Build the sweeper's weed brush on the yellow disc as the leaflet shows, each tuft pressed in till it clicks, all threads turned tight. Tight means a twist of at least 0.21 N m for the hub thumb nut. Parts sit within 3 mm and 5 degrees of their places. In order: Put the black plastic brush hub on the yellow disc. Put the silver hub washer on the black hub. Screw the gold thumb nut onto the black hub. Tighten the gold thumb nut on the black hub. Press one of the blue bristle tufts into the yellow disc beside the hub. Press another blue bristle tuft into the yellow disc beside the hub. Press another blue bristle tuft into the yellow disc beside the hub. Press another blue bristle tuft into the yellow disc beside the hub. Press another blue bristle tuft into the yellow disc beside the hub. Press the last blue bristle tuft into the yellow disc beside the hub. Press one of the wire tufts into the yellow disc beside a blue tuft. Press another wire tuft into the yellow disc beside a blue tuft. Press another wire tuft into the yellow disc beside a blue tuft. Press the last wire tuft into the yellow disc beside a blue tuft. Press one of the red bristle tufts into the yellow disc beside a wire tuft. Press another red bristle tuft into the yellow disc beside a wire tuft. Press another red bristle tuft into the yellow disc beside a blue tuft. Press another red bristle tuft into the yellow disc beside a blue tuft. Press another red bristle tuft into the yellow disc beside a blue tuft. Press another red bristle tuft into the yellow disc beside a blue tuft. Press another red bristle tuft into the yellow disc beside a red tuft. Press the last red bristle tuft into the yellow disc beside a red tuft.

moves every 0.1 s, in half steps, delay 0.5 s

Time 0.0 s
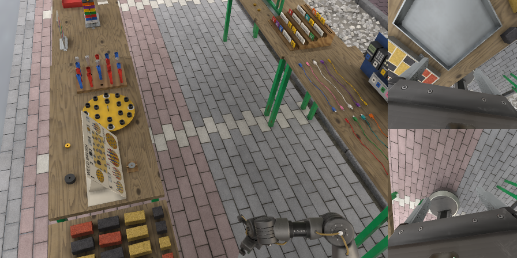C549 R572849384500600500567500575110e632768371 L477833279500600500566500575110e505758221

hold
R500498500 L500498500
R500490500e500490500 L500490500e500490500
R500480500e500480500 L500480500e500480500
R500468500e500468500 L502470499e499468498
R502462499e500462500 L502462499e499462498
R502452499e500454500 L500452500e500454500
R500444500e501448497 L500444500e504448502
R500442500e501448497 L502444499e504448502
R500446500e501450497 L502446499e503450501
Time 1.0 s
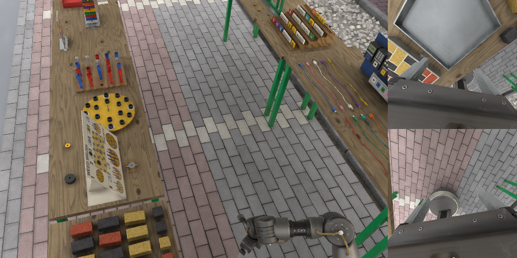C549 R572847385500600500567500575110e632766371 L477831279500600500566500575110e505756222

R500452500e500452500 L500450500e501452502
R500454500e500454500 L498452501e500454500
R500454500e500454500 L498454501e500454500
R500454500e500454500 L500456500e500456500
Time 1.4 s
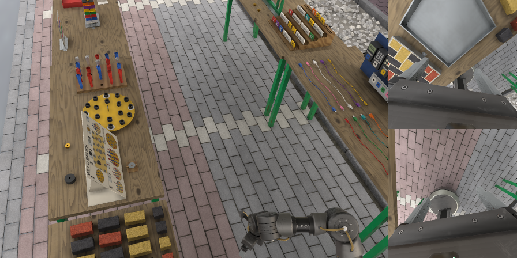C549 R572837385500600500567500575110e632754371 L477820279500600500566500575110e506745222

R500454500e500454500 L502454499e500454500
R500456500e500456500 L502456499e499456498
R500456500e501456502 L500456500e499456498
R500456500e500456500 L500456500e500456500
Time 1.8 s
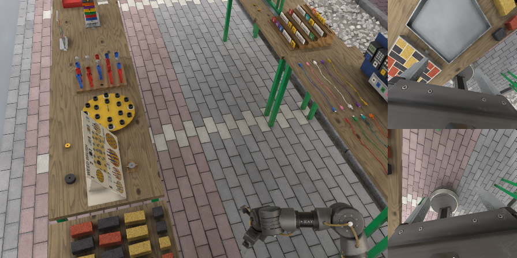C549 R572827385500600500567500575110e632745371 L477810279500600500567500575110e506736222

R500456500e500456500 L500456500e500456500
R502454499e500456500 L500454500e501456502
R502456499e500456500 L500456500e500456500
R499454498e500454500 L500454500e500454500
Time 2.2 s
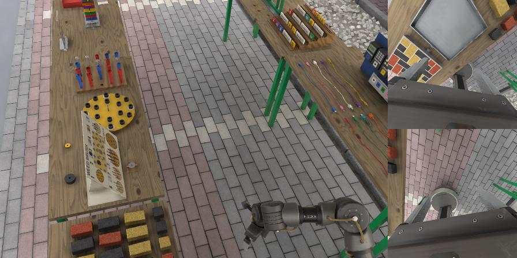C549 R572819385500600500567500575110e632738371 L477802279500600500566500575110e506729222

R500456500e500454500 L500456500e499454498
R500454500e500454500 L499454498e499454498
R500454500e500454500 L499454498e500454500
R500452500e500454500 L500454500e500454500
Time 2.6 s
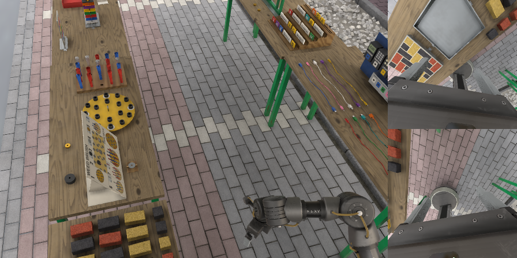C549 R572809385500600500567500575110e632727371 L477793279500600500566500575110e506718222

R500452500e500454500 L501452502e500454500
R502454499e501454502 L502454499e500454500
R502456499e500456500 L502454499e500454500
R500460500e500458500 L500460500e499458498
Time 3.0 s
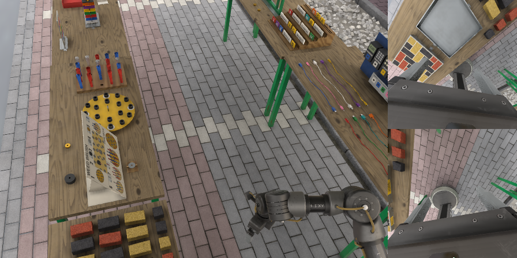C549 R572801385500600500567500575110e632721371 L477785279500600500566500575110e506711222

R500466500e499460503 L500466500e494460499
R500476500e499470506 L500476500e493470497
R500486500e499484503 L500486500e496482498
hold
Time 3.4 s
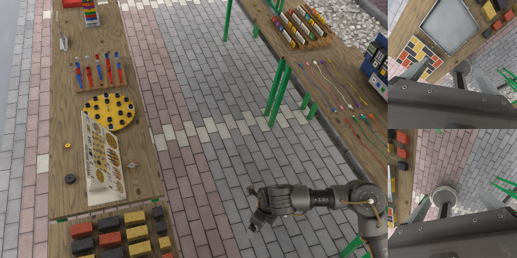C549 R572792385500600500567500575110e632711371 L477776279500600500566500575110e506702222

hold
hold
hold
B500500499
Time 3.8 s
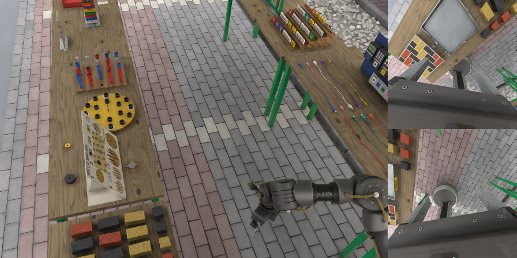C549 R572785384500600500567500575110e632703372 L477768279500600500566500575110e505694221

B500500493
B500500481
R503500501 B500500466
L503498505 B500500453
R508500505 L506498506 B500500442
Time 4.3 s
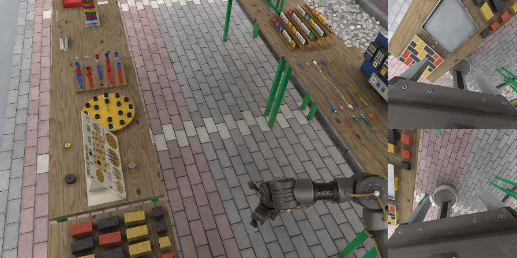C549 R572785385500600500567500575110e632703371 L477768279500600500566500575110e505694221

L506498506 B500500433
B500500426
R502500499 B500500423
B500500422
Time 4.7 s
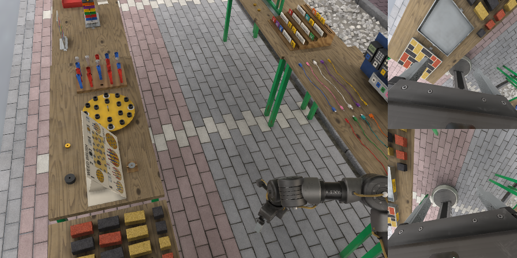C549 R584784388500600500573500569110e643703371 L481768291500600500573500569110e504694232

B500500423
B500500426
B500500432
B500500442
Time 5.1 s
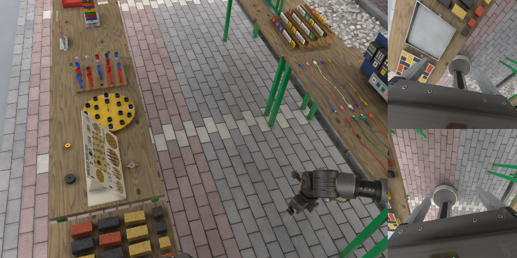C549 R617785395500600500585500552110e671703365 L496768321500600500585500552110e506694259

B500500454
L495500496 B500500467
R494498499 B500500481
R493498500
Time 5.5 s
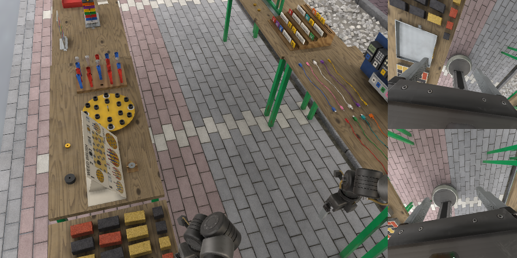C549 R651785395500600500594500533110e697703354 L517768348500600500594500533110e513694284

R493498500 L496500498 B503500499
L496500498 B507500501
B511500500
B515500500
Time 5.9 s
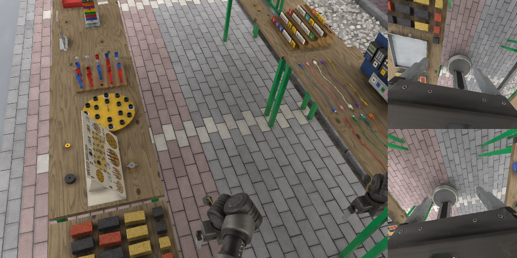C549 R667785391500600500597500523110e709703346 L529768359500600500597500523110e519694296

B519500500
B524500500
B527500500
B531500500
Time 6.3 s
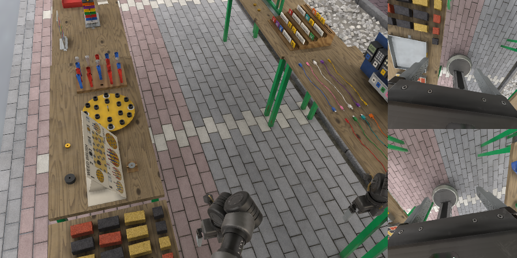C549 R666784393500600500597500523110e708703348 L528768361500600500597500523110e518694299

B534500500
B539500500
B542500500
B545500500
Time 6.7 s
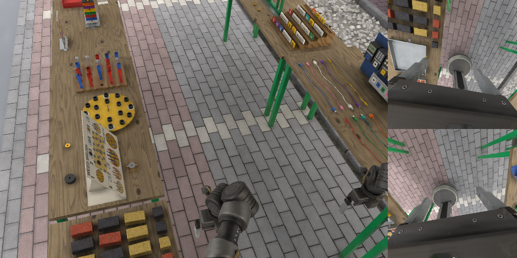C549 R664784403500600500597500523110e706703357 L526768370500600500597500523110e516694308

B549500500
B552500500
B555500500
B557500500
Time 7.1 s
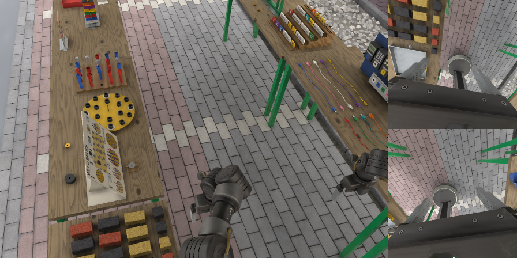C549 R661784418500600500597500523110e703703373 L523768385500600500597500523110e512694323

B560500500
B563500499
B565500499
B567500500
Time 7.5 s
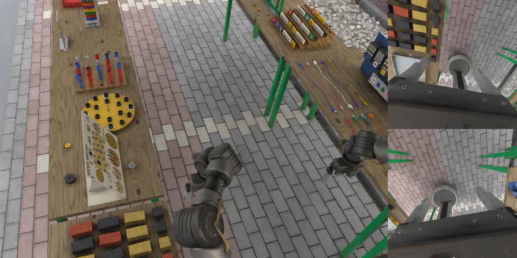C549 R656784435500600500597500523110e699703388 L518768403500600500597500523110e509694338

B569500500
B570500500
B571500500
B573500500
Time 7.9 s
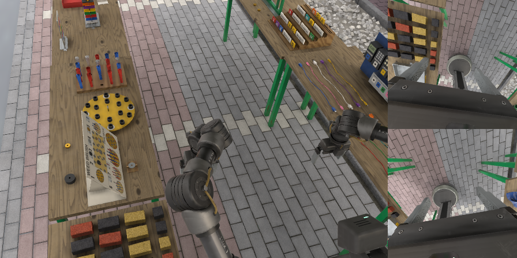C549 R650784463500600500597500523110e692703418 L512768431500600500597500523110e502694369

B575500499
B575500499
B575500500
B575500500
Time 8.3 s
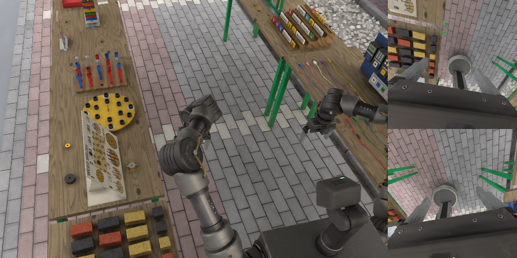C549 R644785488500600500597500523110e687703439 L506768456500600500597500523110e497694390

B576500500
B576500499
B575500500
B575500500
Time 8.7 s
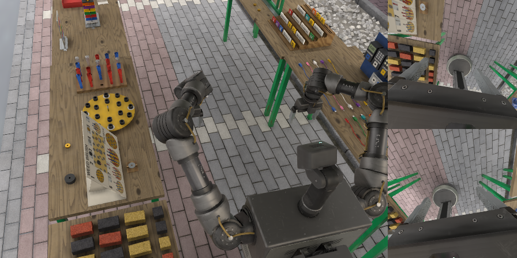C549 R636785523500600500597500523110e678703477 L498768491500600500597500523110e488694428

B575500500
B573500499
B571500499
B570500500
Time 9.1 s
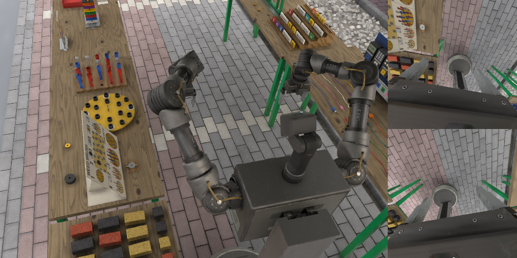C549 R630785553500600500597500522110e671703507 L491768521500600500597500523110e481694458

B569500500
B567500500
B565500500
B562500500
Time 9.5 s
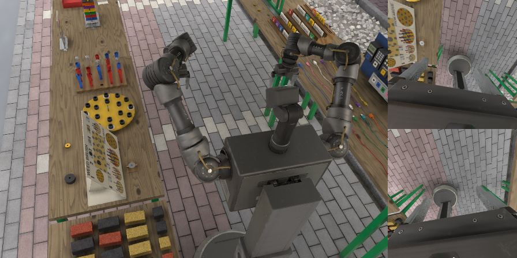C549 R623785583500600500597500522110e665703537 L485768551500600500597500523110e474694488

B560500500
B557500499
B555500500
B552500500
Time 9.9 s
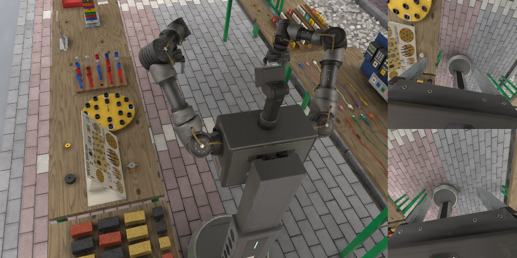C549 R617785610500600500597500522110e658703564 L478768578500600500597500523110e468694515

B548500500
B545500499
B541500500
B538500500
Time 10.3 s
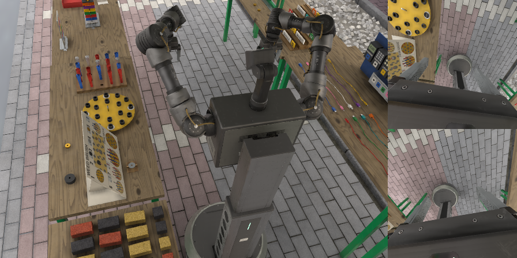C549 R611784633500600500597500522110e653703587 L473768601500600500597500522110e463694539

B534500500
B530500500
B526500500
B523500500
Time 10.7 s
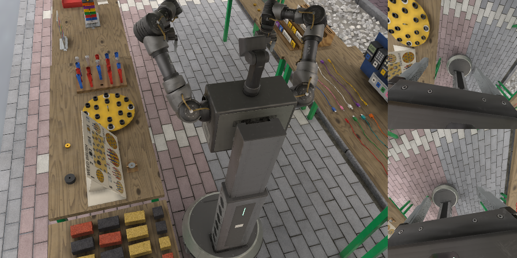C549 R607785652500600500597500522110e649703606 L469768620500600500597500522110e458694557

B518500500
B514500500
B510500500
B506500500
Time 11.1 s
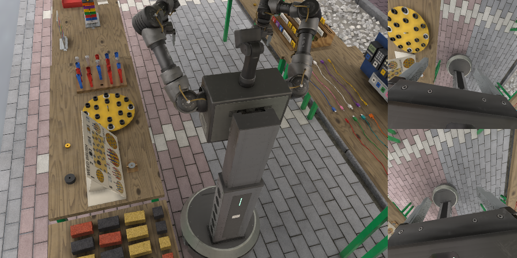C549 R604785665500600500597500522110e646703619 L466768633500600500597500522110e456694570

hold
hold
hold
B502500502
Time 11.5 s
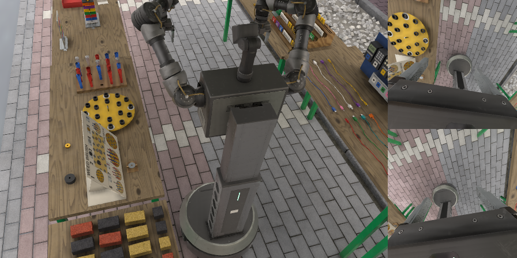C549 R603785671500600500598500522110e645703625 L465768639500600500597500522110e454694576

B508500507
B515500514
B523500521
L494504506 B530501527
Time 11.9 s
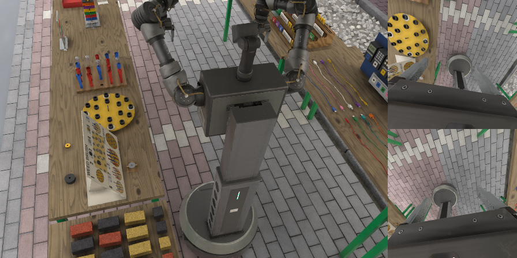C549 R603784671500600500598500522110e644703625 L465768639500600500597500522110e454694577

R494502506 B537501533
B543502539
L497502499 B549502543
B554502548
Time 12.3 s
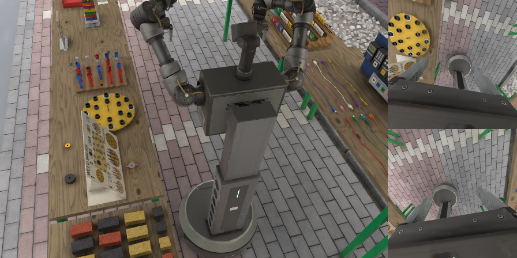C549 R597784677500600500597500525110e640703633 L460768640500600500597500526110e451694578

R496500500 B558503551
B563503557
B566504559
L494502499 B569504561
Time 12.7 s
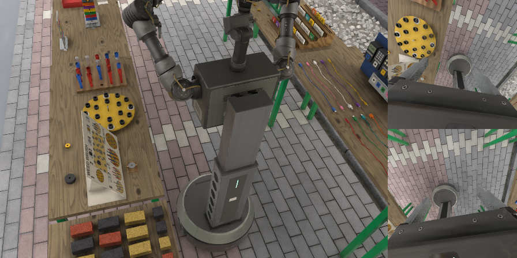C549 R574784696500600500593500536110e621703657 L442768645500600500593500536110e440694582

B570504563
B571504563
B571504564
B571505564
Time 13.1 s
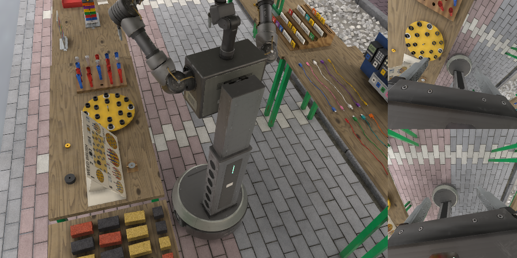C549 R543784717500600500588500548110e599703681 L419768648500600500587500548110e428694584

B571504563
B568504560
B566504557
B561504555
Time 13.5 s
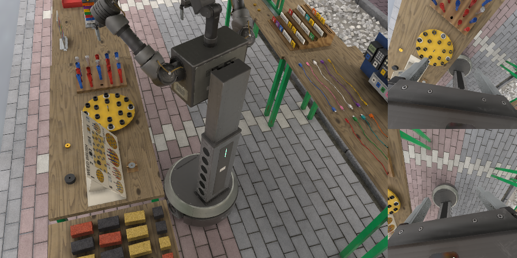C549 R491785739500600500576500565110e549703718 L384768646500600500575500566110e404694586

B557503550
B552503545
B547502540
B541502536
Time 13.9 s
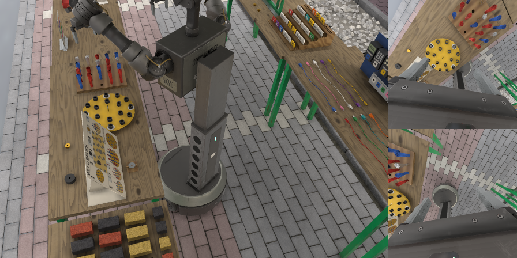C549 R443785750500600500563500578110e505703740 L355769639500600500562500578110e386694583

L503498501 B534502530
R504498500 B528502525
R506498499 B521501517
R507498500 L506498501 B513501509
